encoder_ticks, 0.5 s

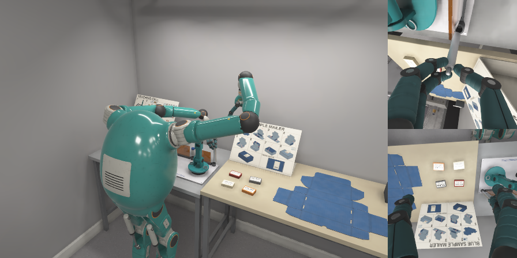R joints 108 110 -66 109 119 -113 -60, 306 -426 447, -1 1 -100, 0 100 1, 126, tips 0 -75 146, 12 74 147, -12 74 147. L joints 93 8 -75 44 -69 65 48, 505 -186 147, -15 -50 -85, 99 -1 -17, 4, tips 0 10 145, 12 -15 146, -12 -7 145. Torso joints 476. Base. Camera -992 -867 985, 80 45 -40, 49 -87 1
3276,3295,1300,3285,3401,757,1367,126,0,-75,146,12,74,147,-12,74,147,3111,2139,1197,2545,1268,2790,2597,4,0,10,145,12,-15,146,-12,-7,145,476,0,0,2048

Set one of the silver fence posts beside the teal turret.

3276,3294,1299,3285,3401,757,1368,126,0,-75,146,12,74,147,-12,74,147,3100,2164,1188,2600,1251,2757,2617,0,0,0,141,12,-6,143,-12,0,141,476,0,0,2048
